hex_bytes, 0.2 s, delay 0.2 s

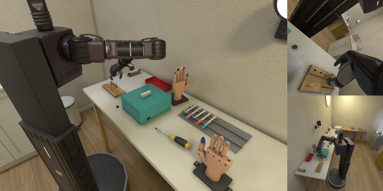R -201 497 956, -10 94 33, -96 0 -29, 25, tips 13 13 104, 13 65 105, 5 37 63, -8 34 55, -18 33 50. Base. Camera 644, -2 56 83, 100 4 0

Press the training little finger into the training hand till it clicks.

6C187B93276F8096A1AEF800800800800800800800800800800800800800800800800800800
